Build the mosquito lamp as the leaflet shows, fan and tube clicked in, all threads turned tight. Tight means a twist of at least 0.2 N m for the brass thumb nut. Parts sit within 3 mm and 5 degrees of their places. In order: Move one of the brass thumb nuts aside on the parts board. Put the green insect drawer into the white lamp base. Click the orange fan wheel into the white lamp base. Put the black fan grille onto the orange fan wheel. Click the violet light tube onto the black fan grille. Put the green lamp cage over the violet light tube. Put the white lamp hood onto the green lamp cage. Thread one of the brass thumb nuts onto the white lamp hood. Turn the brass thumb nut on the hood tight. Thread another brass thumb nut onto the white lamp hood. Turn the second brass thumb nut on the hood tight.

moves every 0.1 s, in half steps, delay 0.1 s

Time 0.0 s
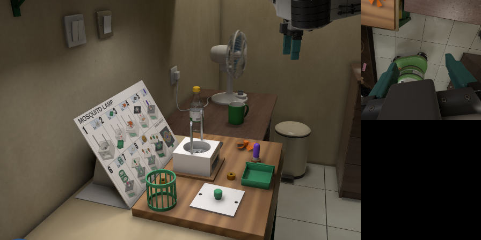C523 R601571572500600500499500600094e587522492

hold
B501501500
B505504501
B510507502
B515511502
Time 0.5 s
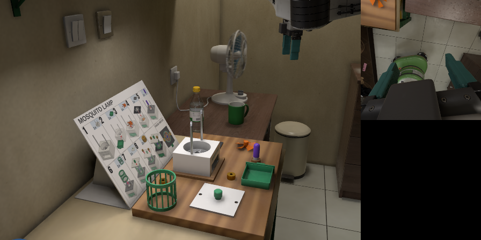C523 R599571571500600500499500600094e586522491

B519515503
B523518504
B526520505
R500500500 B529523505
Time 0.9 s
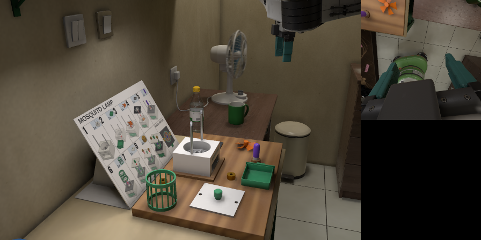C523 R589571562500600500498500600094e578522483

B532525505
B535526506
B536527506
B536528506
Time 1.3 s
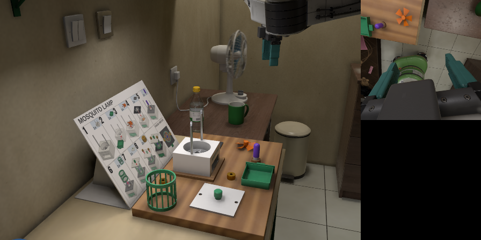C523 R573571548500600500496500600094e564522468

B536529506
B536528506
B535527506
B533525506
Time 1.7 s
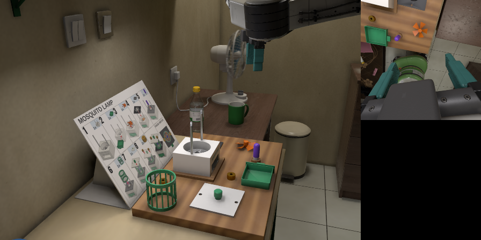C523 R557571531500600500495500600094e548522452

B530523505
B527521505
B524519504
B520515504
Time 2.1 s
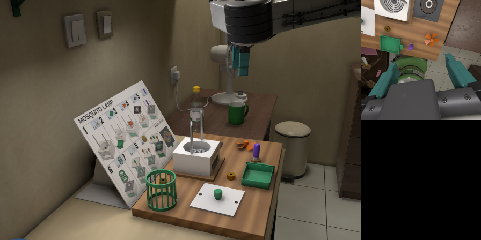C523 R542571516500600500493500600094e533522435

B516512503
B511509502
B506505501
hold
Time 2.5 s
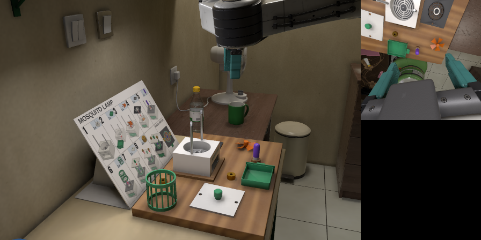C523 R537571511500600500492500600094e529522430

hold
hold
hold
R499514482500510500500
R497532459500522500460
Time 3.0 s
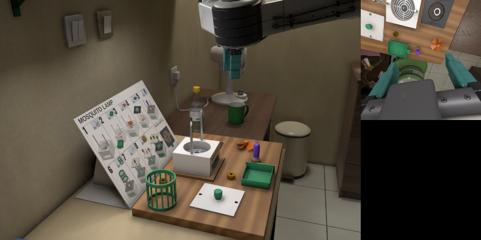C523 R537571511500600500492500600094e529522429

R495558426500538500460
R493580401500552500460e545532396
R494594395500556500460e554530392
R497598406500550500460e555530408
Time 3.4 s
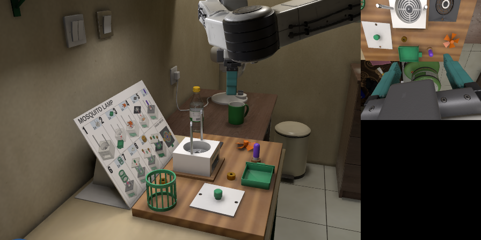C523 R536583496500600500519500598082e535528414

R497600428500538500500e548534435
R497600449500528500500e538534460
R497600471500516500500
R500598488500506500500
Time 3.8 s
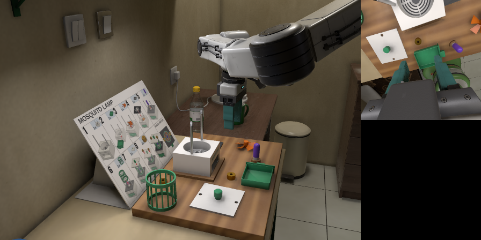C523 R535604480500600500547500588048e545535399

R500594498
R500588500
R500574500e508532514
R500558500
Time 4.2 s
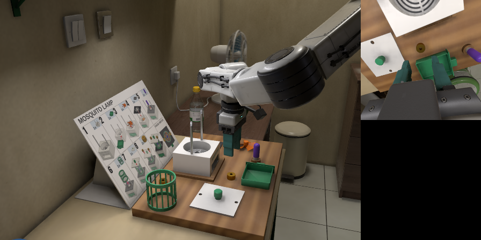C523 R535627479501600500549499587042e550547400

R500538500
R502522500
R500510500
hold
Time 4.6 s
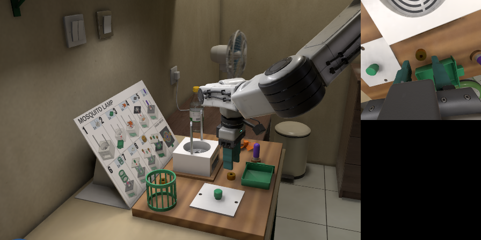C523 R535635479500600500549500587042e551550402

hold
hold
hold
R502520500500502500500
R502542500
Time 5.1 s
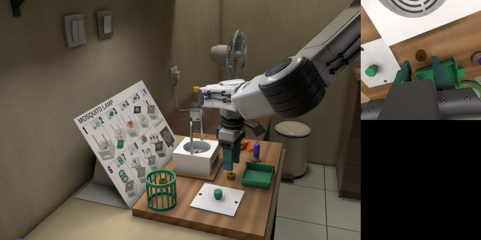C523 R535635479500600500549500587042e551550402

R502548502
R500542500
R500526500
hold
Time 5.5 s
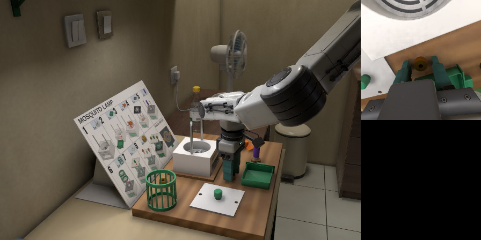C523 R535645479500600500550500587042e552555404

hold
R500498500500500500472
hold
hold
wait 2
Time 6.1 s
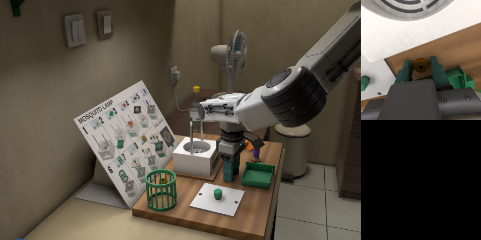C523 R535645479500600500550500587030e553555404

hold
hold
hold
R502484502
R505468507
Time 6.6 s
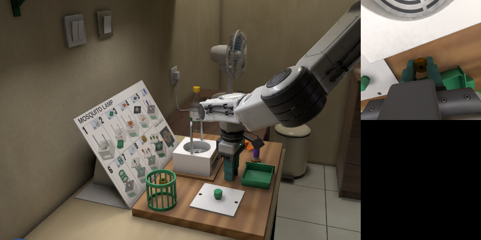C523 R535645479500600500550500587025e552555404

R513456529e479482513
R525452555
R537466580
R545488591
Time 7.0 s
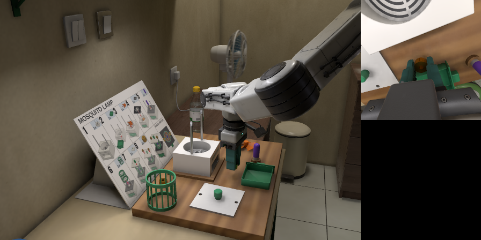C523 R537637485500600500550500587025e549552407

R540516582
R531534563
R520534538
R509524520
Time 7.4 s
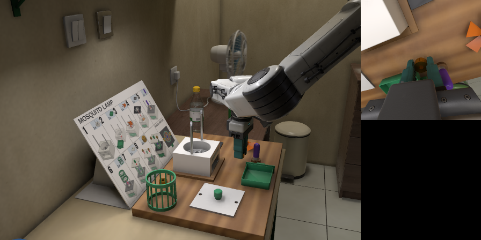C523 R546639502500600500550500587025e546559422

R503512507
Re495496505
hold
hold
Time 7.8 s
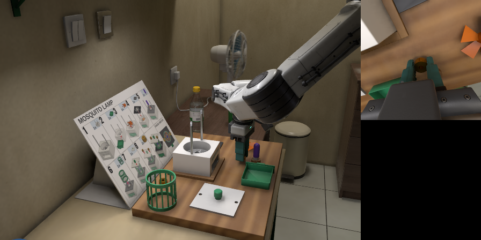C523 R547643504500600500550500587025e547561425

hold
hold
R500504500
R500510500
R500512500
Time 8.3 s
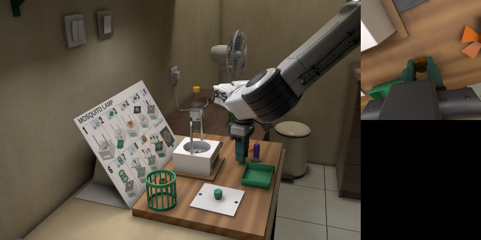C523 R547643504500600500550500587025e546561425

R500512500498500502510
R500508500498500502509
R500502500500500500500
hold
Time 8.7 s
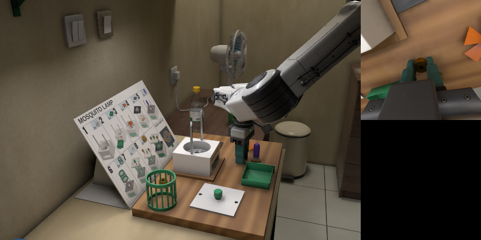C523 R547645504500600500550501587028e547562425

hold
hold
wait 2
R500484500500502500500
R499468496500506500510
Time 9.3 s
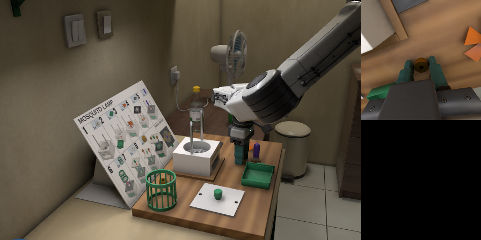C523 R547645504500600500550500587034e547561425

R491452480500526500500
R485446461500552500500
R488458441500582500500e472424452
R504476434500602500500e476420453
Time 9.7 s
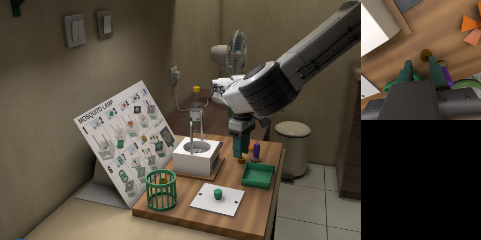C523 R545636500500600500566500575034e544555421

R536490460500608500500e476438486
R566498496500606500500e471460523
R569500514500590500500
R555498512498570500500
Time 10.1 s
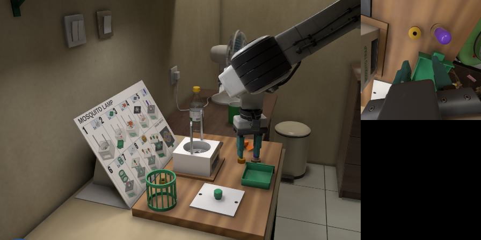C523 R552633492499600501600501507044e538541417

R538498505498548500500
R523500498500530500500
hold
R502500498
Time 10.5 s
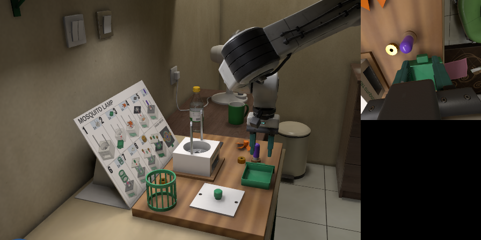C523 R560633493499600500595501468044e535539423

R500500500500500500500
hold
R500502500
R500520500498500498500
R500540500
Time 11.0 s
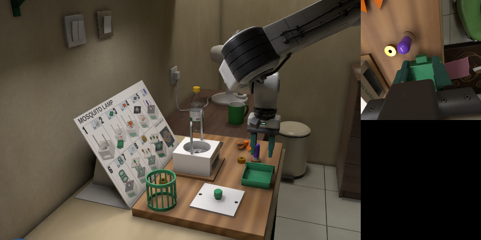C523 R561634493499600500594501467044e535539423

R500548502
R502544502
R500526500
R500508500
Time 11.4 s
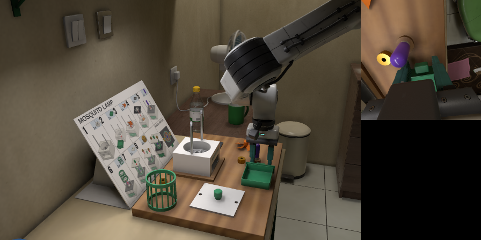C523 R561644493500600499594499467044e537545425

hold
R502498500500500500473
hold
R500500500
hold
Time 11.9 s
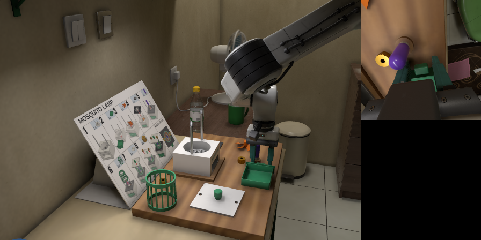C523 R561644493500600500594499467035e537545425

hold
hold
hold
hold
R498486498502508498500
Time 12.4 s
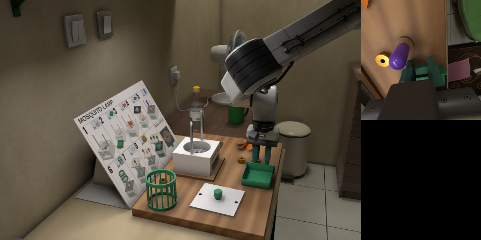C523 R561644493500600499594499467027e537545425

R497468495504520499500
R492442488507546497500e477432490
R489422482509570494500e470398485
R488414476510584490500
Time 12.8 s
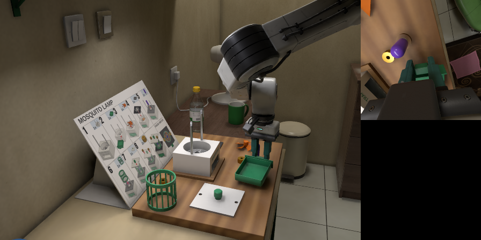C523 R560635492502600503583500445028e534537423

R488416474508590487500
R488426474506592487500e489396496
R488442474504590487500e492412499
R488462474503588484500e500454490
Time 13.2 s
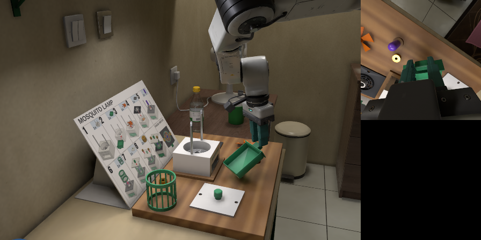C523 R557617485515599502524499403027e530509420

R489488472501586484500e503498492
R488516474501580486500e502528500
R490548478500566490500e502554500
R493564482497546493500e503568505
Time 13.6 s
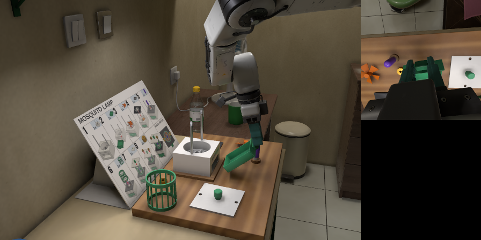C523 R554618480524597492472499404026e530510419

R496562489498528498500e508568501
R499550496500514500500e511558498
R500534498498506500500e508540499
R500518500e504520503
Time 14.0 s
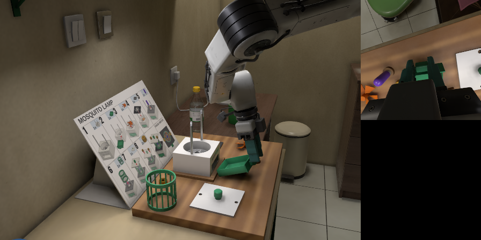C523 R554630478524596487455499411027e532524419

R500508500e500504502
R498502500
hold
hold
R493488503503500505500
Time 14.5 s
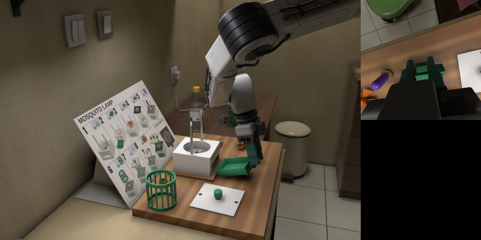C523 R554632478524596486455499411027e532527420

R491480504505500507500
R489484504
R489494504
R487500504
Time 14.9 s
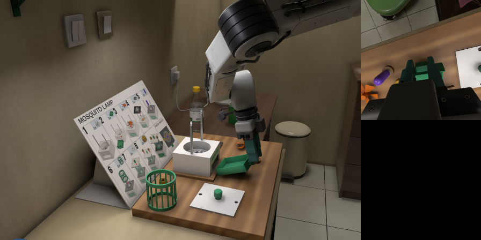C523 R553629479522597488455500411027e532524419

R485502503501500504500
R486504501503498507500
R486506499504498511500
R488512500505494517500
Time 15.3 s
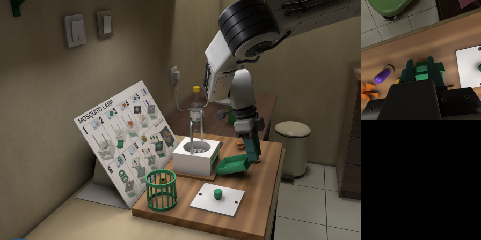C523 R553628479523597489455500410027e532525419

R487518502506492521500
R487524504508490524500
R486526508510492524500
R484526509510492524500
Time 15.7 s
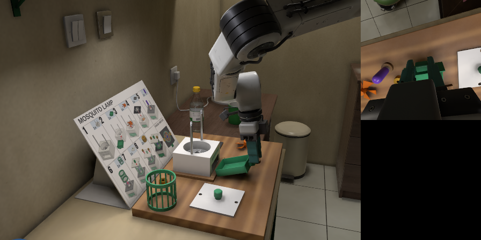C523 R553631480513599494461499408027e533525417

R480526509508494524500
R480522509507496519500
R480516511505496515500
R482510511
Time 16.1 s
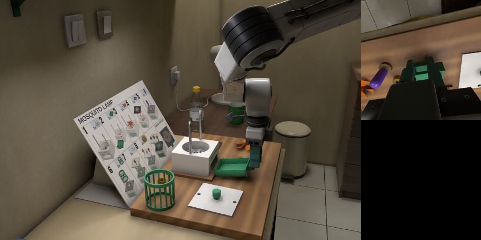C523 R553636481501600499465499406027e534529417

R486506508
hold
hold
R500502502
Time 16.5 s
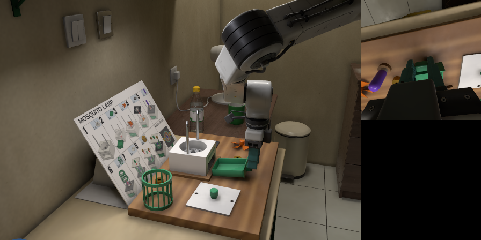C523 R552637482498600500466499406027e534530417

R506502499
R513496496500502498500
R514488490496504491500
R508480487493508484500
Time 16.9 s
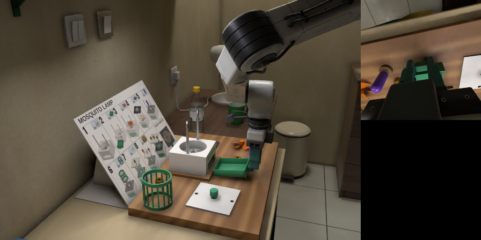C523 R554636481500600499465499406027e534530417

R502476486492510478500
R498472487490510476500
R496472491490510476500e490472510
R497478495491508482500
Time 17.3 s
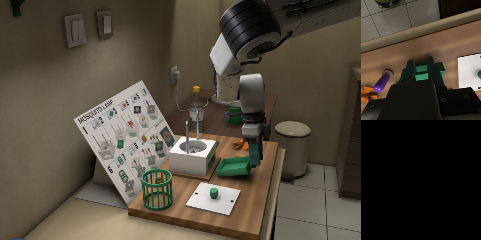C523 R554630478516598491458499409027e532523418

R498486500494506487500
hold
hold
R502498500
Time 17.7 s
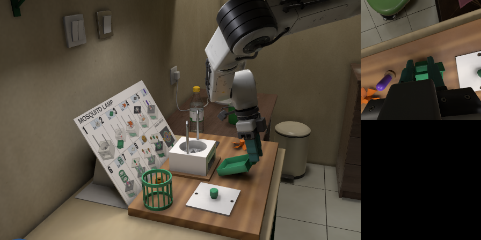C523 R554629478522597488455499411027e532523419

hold
R498500502502500502500
R484502507508500514500
R476504512512500523500
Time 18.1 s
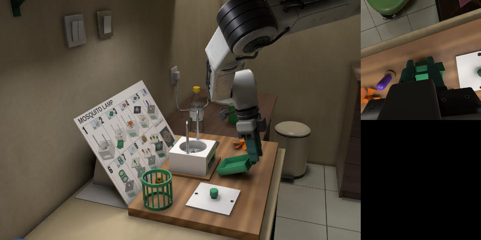C523 R553629479520597489455499411027e532523419

R478502510509500518500
R484500507
R489500504
R491500503
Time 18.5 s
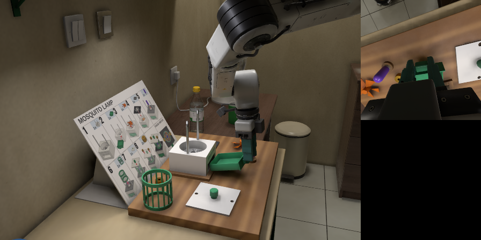C523 R549629480510599495455500411027e532521418

R496500499502500502500
R498502498503498507500
R502508498506494511500
R504514503507492516500
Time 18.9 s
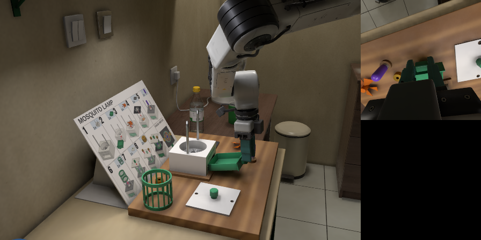C523 R548630480507600496456500410027e532521418

R503518505507492519500
R503520509507492519500
R502520511509492520500
R500518510507492518500
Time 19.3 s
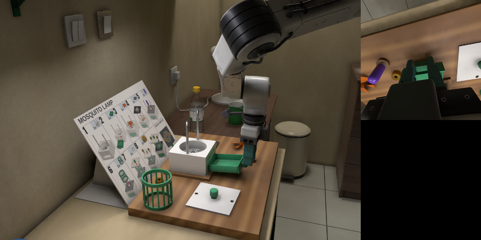C523 R548634482493600502462499408027e533525417

R499514508506494513500
R497510508504496509500
R497506506
R499504504500498502500
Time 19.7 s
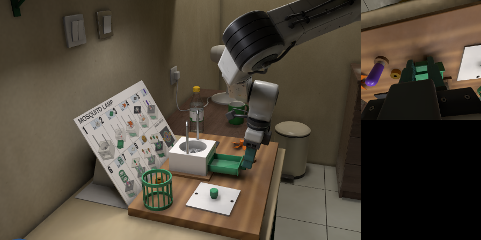C523 R548637484485599505466500406027e535531417

hold
hold
hold
R481500507
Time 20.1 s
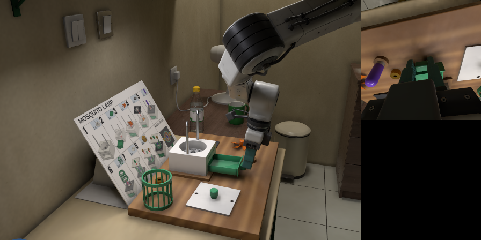C523 R548637484484599505466499406027e535532417

R461500513
R450500517
R448500519
R448500519
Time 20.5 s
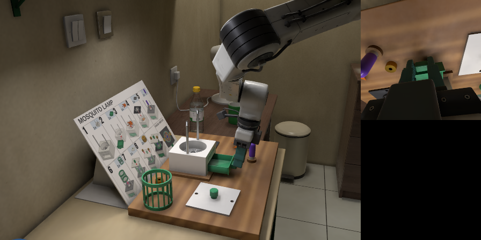C523 R538638487484599505466499406027e533529420

R448498519e490486521
R452498518
R459500515
R472500509
